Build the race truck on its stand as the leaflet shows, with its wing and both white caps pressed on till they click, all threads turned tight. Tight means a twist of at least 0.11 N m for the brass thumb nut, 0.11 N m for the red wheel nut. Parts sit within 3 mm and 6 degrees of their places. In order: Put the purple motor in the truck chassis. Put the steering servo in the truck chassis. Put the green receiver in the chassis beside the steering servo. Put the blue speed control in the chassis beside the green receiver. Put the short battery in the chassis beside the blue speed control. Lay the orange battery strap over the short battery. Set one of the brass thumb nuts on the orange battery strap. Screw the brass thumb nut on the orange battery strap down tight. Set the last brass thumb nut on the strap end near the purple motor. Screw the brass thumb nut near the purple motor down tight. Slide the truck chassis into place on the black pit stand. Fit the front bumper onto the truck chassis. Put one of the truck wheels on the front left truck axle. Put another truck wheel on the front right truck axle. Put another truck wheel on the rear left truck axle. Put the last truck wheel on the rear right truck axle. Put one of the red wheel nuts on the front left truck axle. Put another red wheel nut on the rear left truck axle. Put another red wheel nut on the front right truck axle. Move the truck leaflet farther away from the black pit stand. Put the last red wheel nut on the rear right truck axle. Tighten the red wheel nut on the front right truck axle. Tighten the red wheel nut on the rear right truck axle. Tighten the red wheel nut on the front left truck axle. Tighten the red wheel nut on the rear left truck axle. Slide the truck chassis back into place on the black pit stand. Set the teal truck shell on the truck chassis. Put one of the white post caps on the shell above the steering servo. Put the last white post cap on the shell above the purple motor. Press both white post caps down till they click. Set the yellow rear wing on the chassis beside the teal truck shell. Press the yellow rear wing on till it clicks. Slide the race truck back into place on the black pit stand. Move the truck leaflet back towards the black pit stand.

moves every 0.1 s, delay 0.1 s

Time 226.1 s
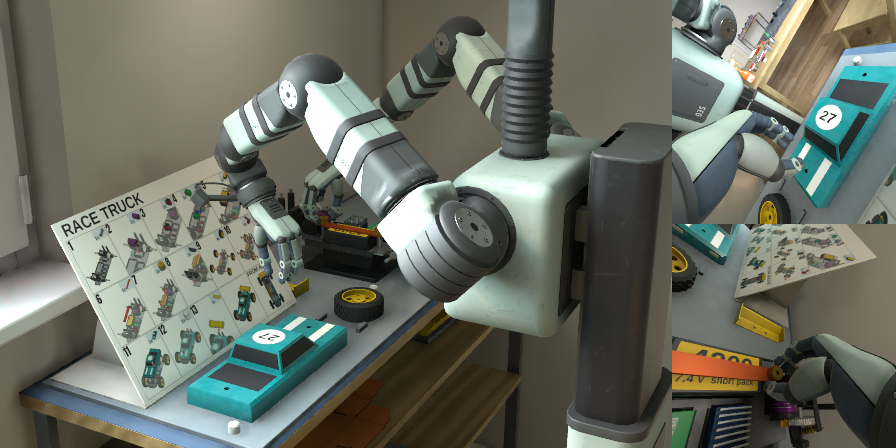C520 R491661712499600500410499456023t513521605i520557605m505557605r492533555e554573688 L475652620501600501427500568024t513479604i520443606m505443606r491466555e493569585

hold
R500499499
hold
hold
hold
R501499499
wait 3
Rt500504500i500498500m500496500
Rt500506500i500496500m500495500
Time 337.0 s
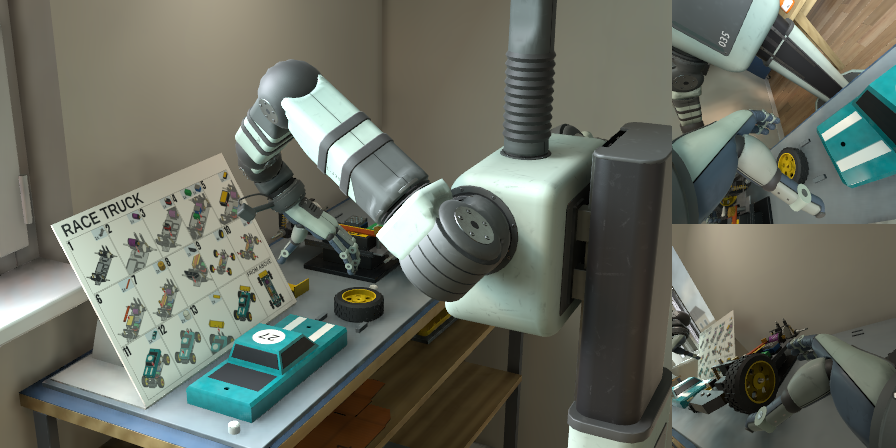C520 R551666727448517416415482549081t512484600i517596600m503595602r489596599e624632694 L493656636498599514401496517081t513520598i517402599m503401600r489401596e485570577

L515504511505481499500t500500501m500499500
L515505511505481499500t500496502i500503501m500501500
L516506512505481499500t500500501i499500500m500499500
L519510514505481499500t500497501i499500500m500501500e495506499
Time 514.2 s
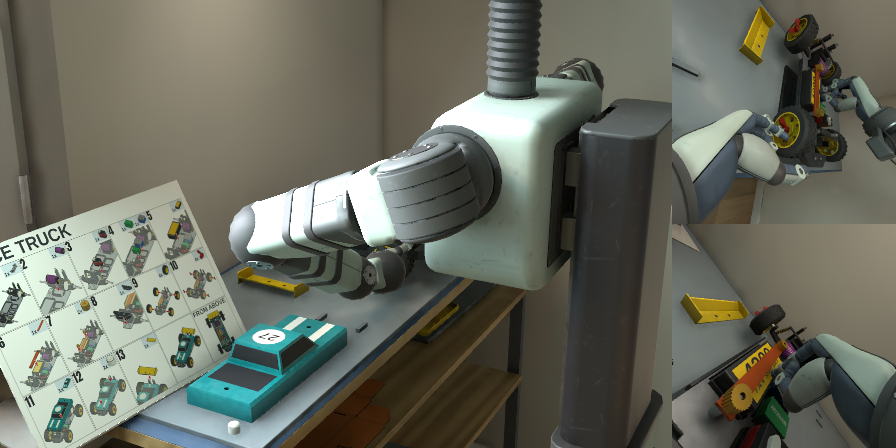C520 R507663709473596509409472532000t518537567i515540604m505537563r491534556e604592687 L527663665555493583557430457027t513490605i514437605m505464563r492466555e475617569

L496510502i499497500
L493507504i499495500
L491505505i499494500
L490502506i499493500
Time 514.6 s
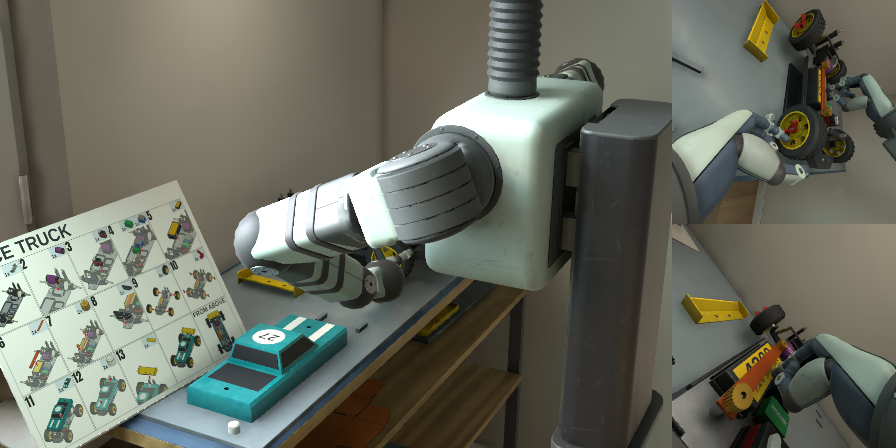C520 R507663709473596509410472532000t518537567i514541605m505537563r491534556e604592687 L525667666555493583556430457026t513489605i513438605m505464563r492466555e476619569

L490499506i499493500
L490496506i499493500
L491493504i500494500
L494490503
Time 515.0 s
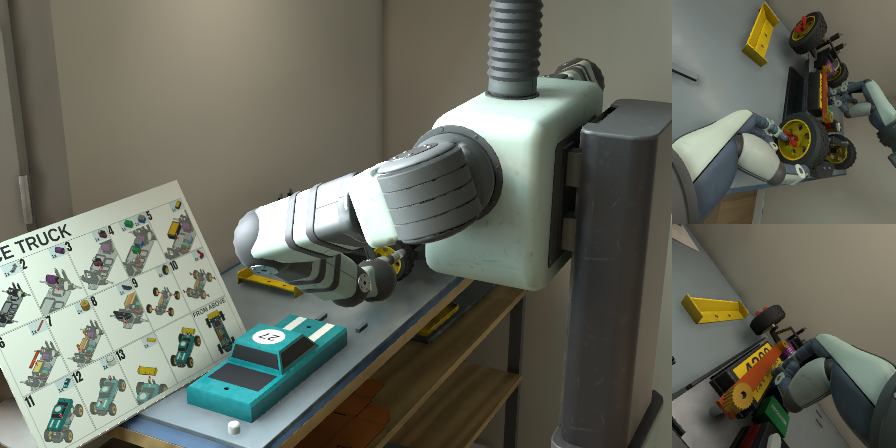C520 R507663709473596509410472532000t518537567i514541605m505537563r491534556e604592687 L522667668556494583556430457029t513489605i511432605m505464563r492466555e475617569

L497489501i501497500
L499489500
L502490499i502502501
L505492497i502504501
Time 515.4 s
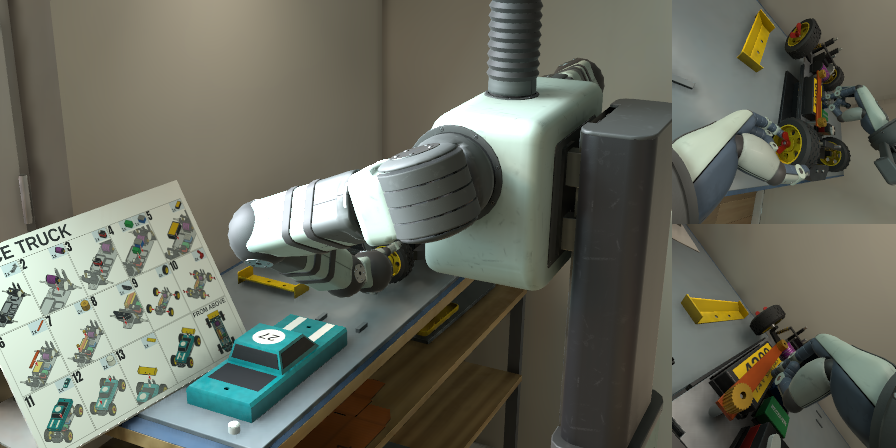C520 R507663709473596509409472532000t518537567i514540605m505537563r491534556e604592687 L521663669555494583557430457032t513489605i511426605m505464563r492466555e473615569

L508495495i502506501
L509497495i502508500
Li501509500
Li500509500
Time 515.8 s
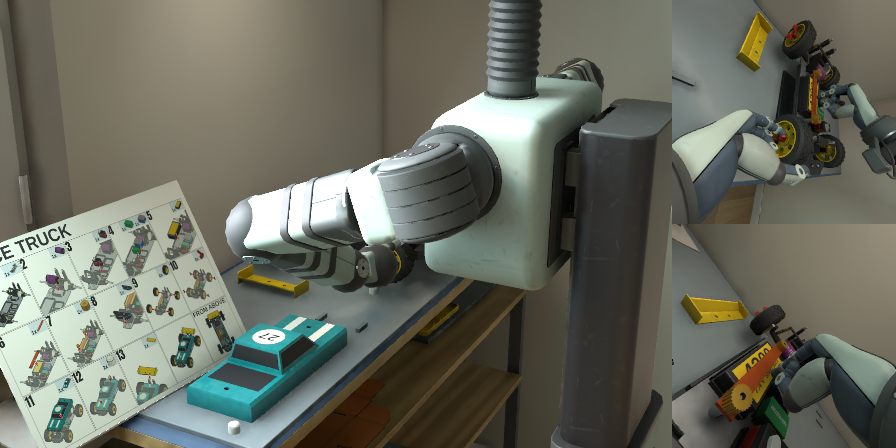C520 R507663709473596509409472532000t518537567i514540605m505537563r491534556e604592687 L524661667555493583557430457032t513490605i514428605m505464563r492466555e473614569

L501501499i500507500
Li499506499
hold
Ri499508502 L501501499
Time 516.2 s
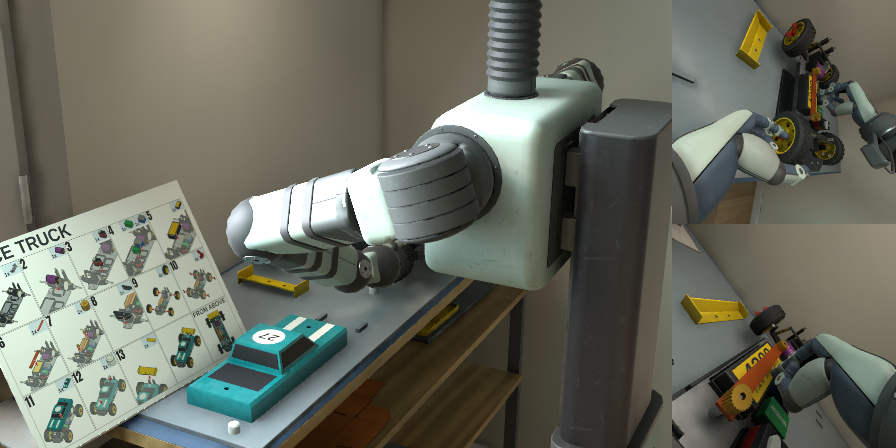C520 R507663709473596509409472532000t518537567i514540605m505537563r491534556e604592687 L524661667555493583557430457028t513490605i514434605m505464563r492466555e473615570

L504503497i499501500
L506505496i499500500
L506507496i499499500
L504507497
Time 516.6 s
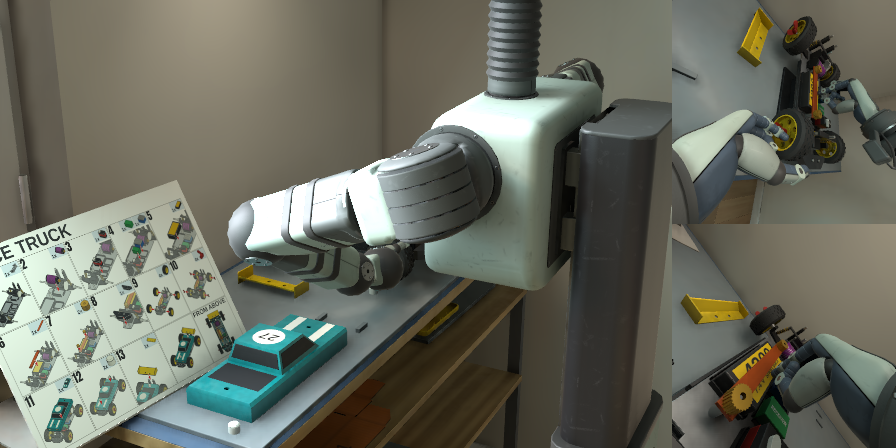C520 R507663709473596509409472532000t518537567i514540605m505537563r491534556e604592687 L526662666555493583557430457027t513489605i513435605m505464563r492466555e474616570

L502505499i499498500
Li499497501
Li499496501
Li499496500
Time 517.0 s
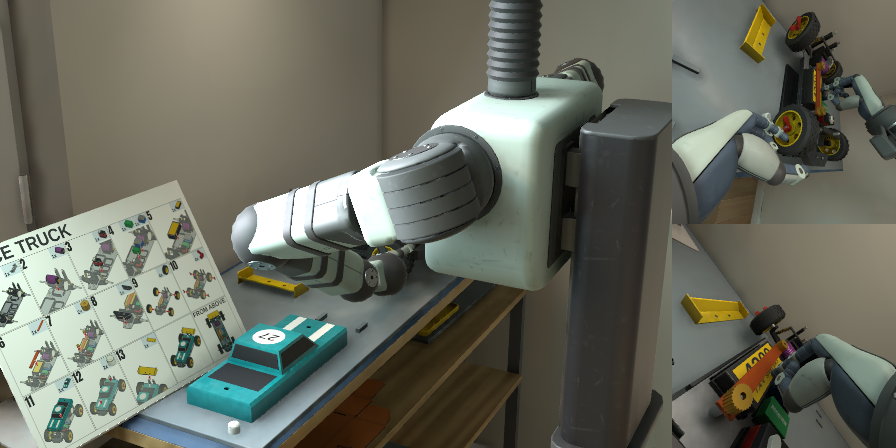C520 R507663709473596509409472532000t518537567i514540605m505537563r491534556e604592687 L527664665555493583557430457028t513489605i513435605m505464563r492466555e475617570

Li500496500
hold
L499503500i500496500
L498505501i500496500
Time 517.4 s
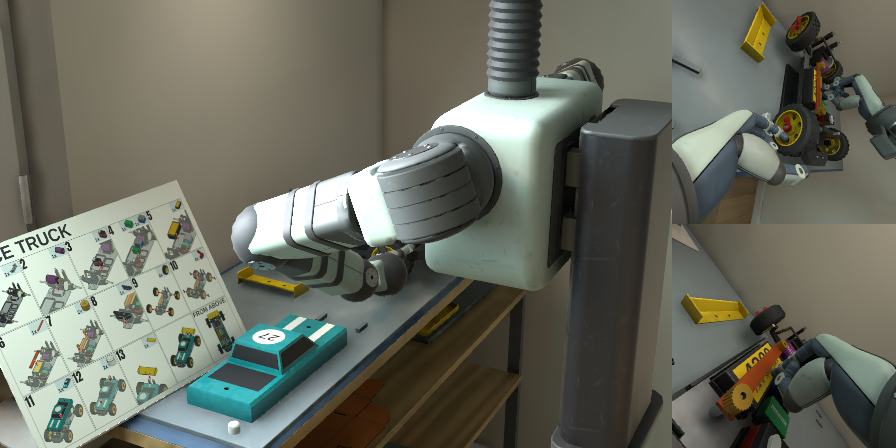C520 R507663709473596509410472532000t518537567i514540605m505537563r491534556e604592687 L527664665555494583557430457028t513489605i513434606m505464563r492466555e475617570

L498506502
L498506502i499495499
L498505501500500499500
L499503501i498492500
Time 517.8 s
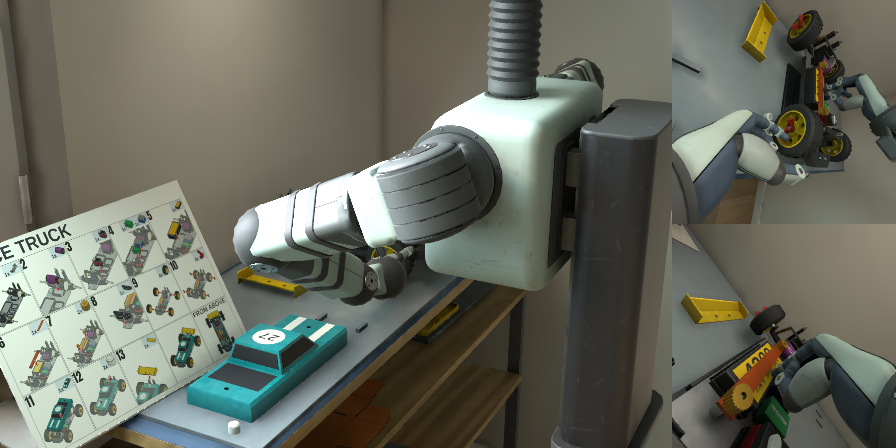C520 R507663709473596509410472532000t518537567i514541605m505537563r491534556e604592687 L526665666555493583557430457027t513489605i513436605m505464563r492466555e475618570

Li498490500
Li498489500
Li498488500
Ri499508501 L499504501500501500500i497487500
